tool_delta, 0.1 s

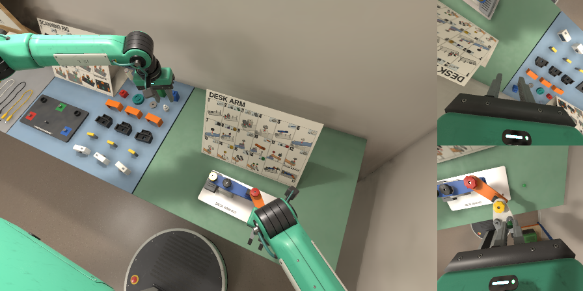R 59 742 74, 0 100 0, 89 0 -45, 13. L -258 647 492, 0 100 0, -100 0 5, 37. Base. Camera 968, -10 90 42, 99 11 0

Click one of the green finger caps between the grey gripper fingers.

R500500501500500500487 L500500500 B500500500
